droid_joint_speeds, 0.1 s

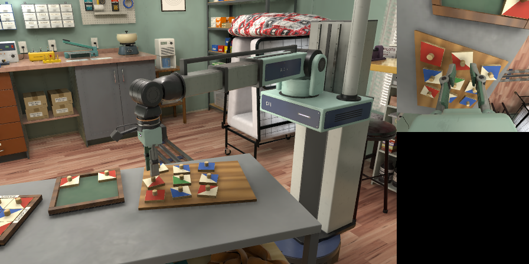R joints -12 90 138 138 0 -90 14, 770 149 60, 0 0 -100, -3 -100 0, 31. Torso joints 582. Base. Camera 1031 948 475, -44 -83 -34, -88 47 -3

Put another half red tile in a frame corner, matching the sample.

[0.00, -0.08, 0.001, 0.001, 0.00, 0.08, 0.00, 0.68, 0.000, 0.000, 0.000, 0.00]
